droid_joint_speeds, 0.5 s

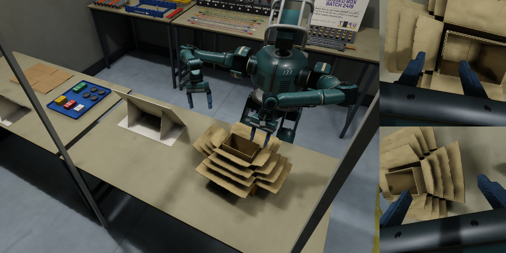R joints 112 69 -90 109 -74 79 50, 466 -265 328, 33 33 -88, -7 -93 -37, 110. L joints 116 22 -106 95 -80 76 62, 504 58 263, 26 -2 -97, -13 -99 -2, 57. Torso joints 334. Base. Camera 1374 221 1170, -62 -38 -69, -49 87 -4

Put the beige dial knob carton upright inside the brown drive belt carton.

[0.00, 0.00, 0.00, 0.00, 0.00, 0.00, 0.00, 0.00, 0.08, -0.01, 0.08, -0.08, 0.09, 0.12, -0.07, 0.36, 0.000, 0.000, 0.000, 0.000]
